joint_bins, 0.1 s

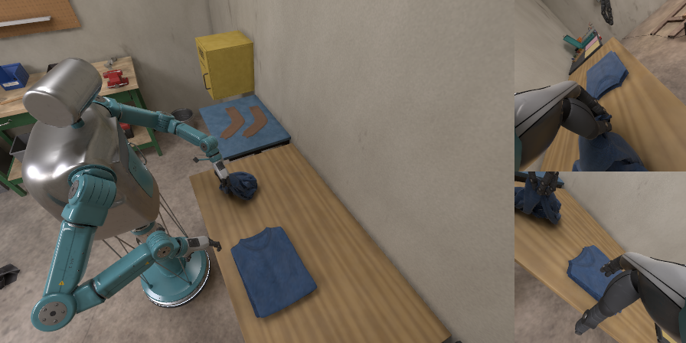R joints -50 40 29 143 35 -59 19, 250 -370 1028, 0 0 -100, 100 0 0, 96, tips 15 -12 123, 21 106 124, 4 106 125. L joints 52 16 -73 79 67 -49 -24, 445 -42 974, 2 -6 -100, -24 97 -6, 3, tips 15 -32 124, 21 -49 125, 5 -51 126. Torso joints 478. Base. Camera 299 -811 1924, 26 61 -75, 91 -41 -2

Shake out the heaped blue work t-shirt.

128 128 128 128 128 128 128 255 128 128 128 128 128 128 128 128 128 132 132 132 137 129 123 134 0 128 128 128 128 128 128 128 128 128 128 128 128 128
